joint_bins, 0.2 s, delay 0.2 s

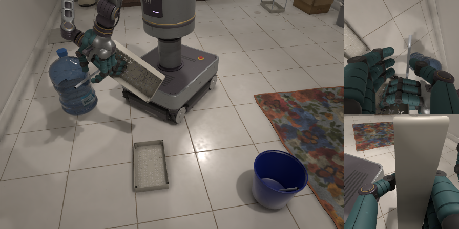R joints 61 102 52 89 -50 52 -16, 513 34 538, -21 86 -47, 95 29 10, 0, tips 0 -16 231, 37 10 231, 0 9 231, -37 9 230. L joints 8 62 4 102 8 4 88, 706 40 608, 20 -37 -90, 21 -89 41, 43, tips 0 38 232, 37 -34 234, 0 -33 235, -37 -34 234. Torso joints 13. Camera 1332 999 1291, -59 -44 -68, -58 81 -2

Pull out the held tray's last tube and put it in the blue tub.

128 128 128 128 128 128 128 0 128 128 128 128 128 128 128 128 128 128 128 128 125 132 127 124 129 128 129 40 128 125 126 128 129 127 128 130 127 128 128 127 128
